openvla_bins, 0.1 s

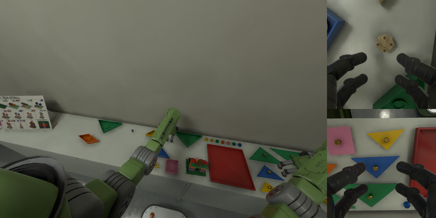R 658 331 578, 0 71 70, -98 -12 12, 43, tips 19 -30 147, 18 29 146, -18 29 146, -18 -29 146. L 56 217 858, 0 73 69, 29 -66 70, 42, tips 19 29 146, 18 -29 147, -18 -29 147, -18 29 147. Base. Camera 817, 0 -72 -70

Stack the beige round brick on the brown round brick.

128 128 128 128 128 128 88 128 128 128 128 128 128 128 128 128 128 128 128 126 126 131 128 128 128 86 128 128 128 128 128 128 128 128 128 128 128 128 128 128 128
